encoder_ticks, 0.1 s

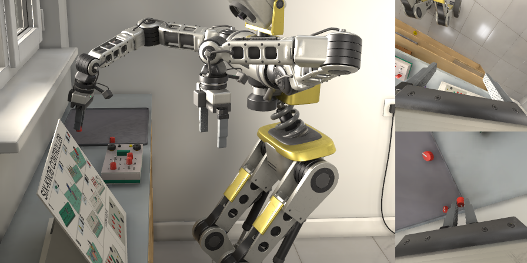R joints 97 45 -110 81 -93 70 -118, 555 -297 79, 19 -8 -98, 41 91 0, 16. L joints -14 113 26 126 114 -85 43, 321 311 223, 0 0 -100, 0 100 0, 110. Torso joints 318. Base. Camera 830 1588 710, -33 -89 -33, -94 34 1
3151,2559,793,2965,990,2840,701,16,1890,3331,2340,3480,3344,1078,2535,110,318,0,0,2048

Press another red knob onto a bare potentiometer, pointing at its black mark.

3180,2518,794,3036,986,2872,817,0,1890,3331,2340,3479,3345,1077,2534,110,317,0,0,2048
